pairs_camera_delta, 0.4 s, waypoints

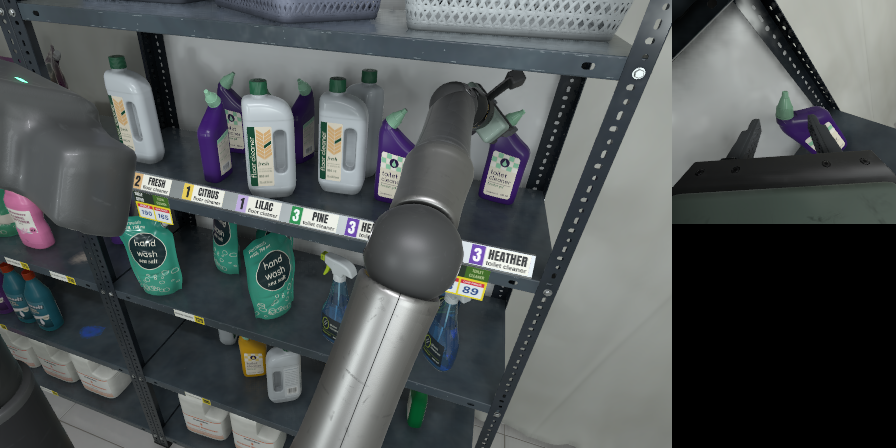R 339 -220 851, 65 -11 75, 47 84 -28, 62. Base. Camera 1240, 3 -84 -54

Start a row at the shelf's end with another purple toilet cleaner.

position x=+45 y=-8 z=+51 rotation rx=+0.0 ry=+0.1 rz=-0.1
